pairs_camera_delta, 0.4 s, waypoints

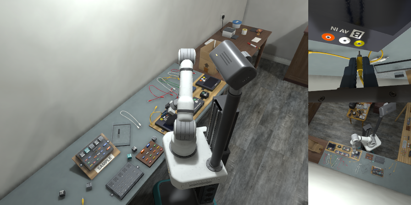R 68 93 1646, -61 51 61, -16 67 -73, 9. Base. Camera 1279, -4 -73 -68

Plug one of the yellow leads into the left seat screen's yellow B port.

position x=-1 y=+7 z=+6 grip=-9 | base forward=+0 left=+0 turn_left=+0.0
